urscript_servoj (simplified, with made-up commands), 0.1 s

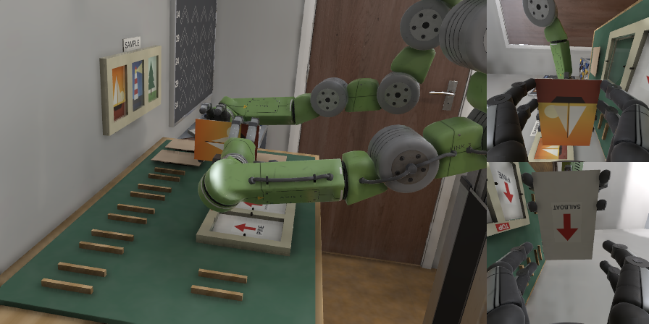R joints 12 10 55 15 133 -128 -54, 563 -53 180, 0 100 0, 0 0 100, 108, tips 18 -62 147, 18 62 147, -18 62 147, -18 -61 147. L joints 7 -25 83 23 129 -119 -57, 467 -9 181, -1 -100 -1, -1 1 -100, 97, tips 18 57 147, 18 -56 147, -18 -56 146, -18 56 146. Torso joints 766. Base. Camera 352 924 489, 12 -93 -35, -99 -15 7
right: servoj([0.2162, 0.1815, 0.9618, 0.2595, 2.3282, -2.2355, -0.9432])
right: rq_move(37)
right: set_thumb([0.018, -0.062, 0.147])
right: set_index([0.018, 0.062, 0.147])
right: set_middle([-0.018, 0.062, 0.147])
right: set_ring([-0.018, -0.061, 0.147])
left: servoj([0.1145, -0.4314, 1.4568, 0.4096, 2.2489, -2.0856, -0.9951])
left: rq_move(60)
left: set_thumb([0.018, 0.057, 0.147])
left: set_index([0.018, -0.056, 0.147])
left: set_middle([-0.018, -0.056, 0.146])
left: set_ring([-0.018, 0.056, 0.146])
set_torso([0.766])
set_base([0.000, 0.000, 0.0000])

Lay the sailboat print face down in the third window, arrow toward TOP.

right: servoj([0.2135, 0.1758, 0.9640, 0.2642, 2.3247, -2.2244, -0.9486])
right: set_index([0.018, 0.061, 0.146])
right: set_ring([-0.018, -0.062, 0.147])
left: servoj([0.1137, -0.4390, 1.4576, 0.4100, 2.2600, -2.0867, -0.9942])
left: rq_move(89)
left: set_thumb([0.018, 0.054, 0.148])
left: set_index([0.018, -0.049, 0.148])
left: set_middle([-0.018, -0.048, 0.147])
left: set_ring([-0.018, 0.047, 0.147])
set_base([0.000, 0.000, -0.0001])
